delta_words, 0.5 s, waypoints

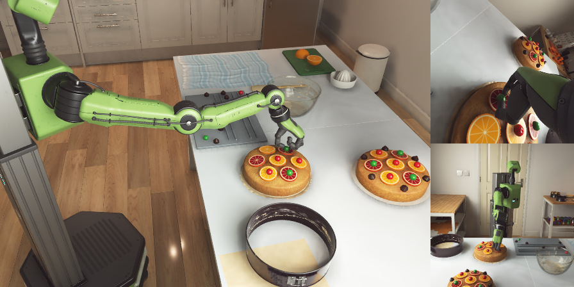R 251 843 1071, -18 98 -11, 98 18 -4, 6, tips 18 31 107, 18 61 108, 6 43 67, -10 41 60. Base. Camera 907, 0 61 80, 100 0 0

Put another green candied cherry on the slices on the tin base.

R left 1 up 17 away 1 ccw 1 open 10t499492500i499510500m500500502r500500501 B500500500
